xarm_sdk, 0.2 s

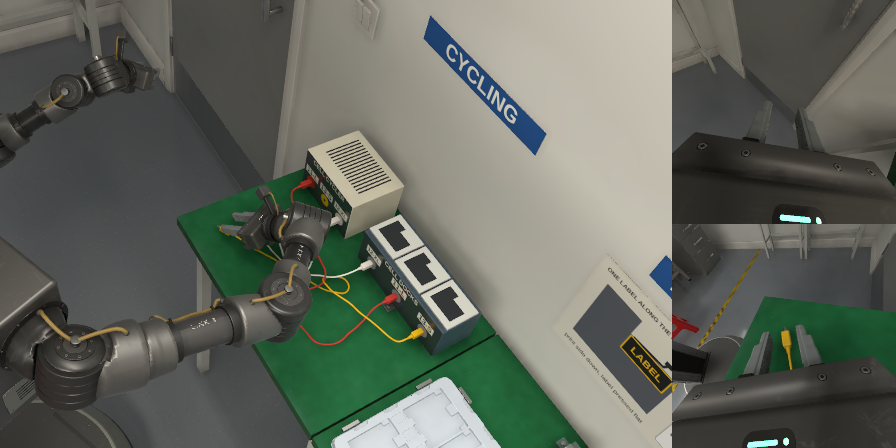R 629 -114 48, -7 82 -57, 100 9 0, 34. L 769 284 170, 80 23 -55, 27 -96 0, 34. Base. Camera -216 -777 1486, 55 27 -79, 59 -80 14
right.set_servo_cartesian([628.6, -113.8, 47.5, 179.7, -55.2, 95.2])
right.set_gripper_position(261)
left.set_servo_cartesian([769.4, 283.9, 170.1, 180.0, -56.4, 15.9])
left.set_gripper_position(261)
base.move(0.0, 0.0, 0.0)

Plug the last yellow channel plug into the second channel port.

right.set_servo_cartesian([627.7, -104.8, 28.9, 179.7, -55.2, 95.4])
left.set_servo_cartesian([769.5, 284.0, 170.0, 180.0, -56.4, 15.9])
base.move(0.1, 0.0, 0.0)
